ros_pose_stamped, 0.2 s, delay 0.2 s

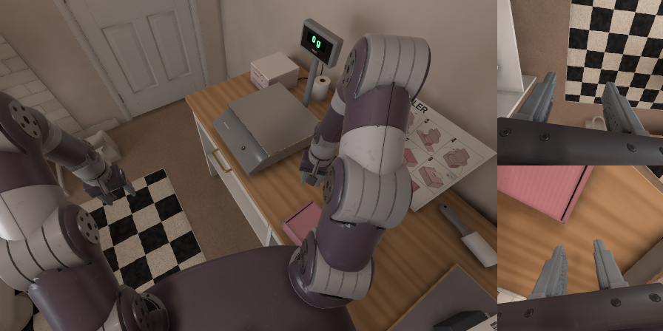R 339 -339 993, 0 1 -100, 50 86 1, 36. L 448 256 1000, 2 0 -100, -18 98 -1, 60. Base. Camera 12 -49 1673, 54 -14 -83, -27 -96 -2
right_pose: {position: {x: 0.3393, y: -0.3389, z: 0.9928}, orientation: {x: -0.260, y: -0.966, z: -0.004, w: 0.003}}
right_gripper: {position: 0.0359}
left_pose: {position: {x: 0.4482, y: 0.2559, z: 1.0004}, orientation: {x: -0.090, y: 0.996, z: -0.002, w: 0.011}}
left_gripper: {position: 0.0604}
base: {forward: 0.0000, left: 0.0000, turn_left: 0.000}

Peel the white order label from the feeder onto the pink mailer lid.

right_pose: {position: {x: 0.3437, y: -0.3440, z: 0.9922}, orientation: {x: -0.347, y: -0.937, z: -0.027, w: -0.005}}
left_pose: {position: {x: 0.4471, y: 0.2558, z: 1.0005}, orientation: {x: -0.090, y: 0.996, z: -0.002, w: 0.011}}
base: {forward: 0.0000, left: -0.0001, turn_left: 0.000}
